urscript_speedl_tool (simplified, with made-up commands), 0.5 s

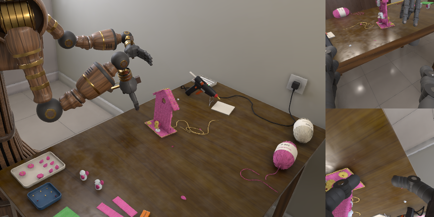R -61 747 1222, 28 95 15, -34 -4 94, 47, tips 0 -40 139, 23 101 131, 0 24 131, -23 103 129. L -74 706 1577, 36 29 -89, -93 20 -32, 126, tips 0 76 145, 23 -74 147, 0 -74 146, -23 -74 146. Camera 814, 5 53 85, 100 -9 0

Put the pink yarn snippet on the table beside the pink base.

right: speedl(in_tool([-0.095, 0.082, 0.053, 0.08, 0.26, 0.27]), a=5)
right: rq_move(208)
right: set_thumb([0.000, 0.025, -0.010])
right: set_index([0.000, 0.000, 0.000])
right: set_middle([0.000, -0.005, 0.000])
right: set_ring([0.000, 0.000, 0.000])
left: speedl(in_tool([0.000, 0.000, 0.000, 0.00, 0.00, 0.00]), a=5)
left: rq_move(0)
left: set_thumb([0.000, 0.000, 0.000])
left: set_index([0.000, 0.000, 0.000])
left: set_middle([0.000, 0.000, 0.000])
left: set_ring([0.000, 0.000, 0.000])
